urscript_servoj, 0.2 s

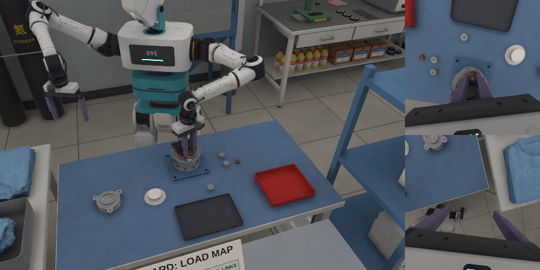R joints -27 130 23 115 -61 68 -144, 395 -321 226, 0 0 -100, 0 -100 0, 128. L joints 101 46 -108 106 95 -78 -77, 447 209 130, 0 0 -100, 70 -72 0, 25. Torso joints 388. Base. Camera 1463 395 1068, -77 -10 -63, -13 99 0
servoj([-0.4628, 2.2625, 0.4012, 2.0086, -1.0562, 1.1907, -2.5053]) # right
rq_move(0) # right
servoj([1.7611, 0.7977, -1.8929, 1.8505, 1.6504, -1.3533, -1.3461]) # left
rq_move(205) # left
set_torso([0.388])
set_base([0.000, 0.000, 0.0000])

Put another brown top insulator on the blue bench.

rq_move(254) # left
set_base([0.000, 0.000, -0.0002])
